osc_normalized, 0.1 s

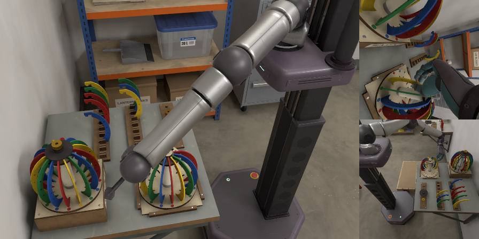R 563 227 155, -44 -25 -86, 47 -88 2, 9, tips 15 33 124, 24 58 125, 6 57 125, -10 38 60, -21 39 55. Base. Camera 593 923 991, -15 -72 -67, -98 19 1

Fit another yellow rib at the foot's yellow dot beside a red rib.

[0.018, -0.095, 0.034, 0.024, -0.050, -0.021, 0.63, 0.000, 0.000, 0.000, 0.000, 0.000, 0.000, 0.000, 0.000, 0.000, 0.000, 0.000, 0.000, -0.001, 0.000, 0.006, 0.000, 0.000, 0.000]
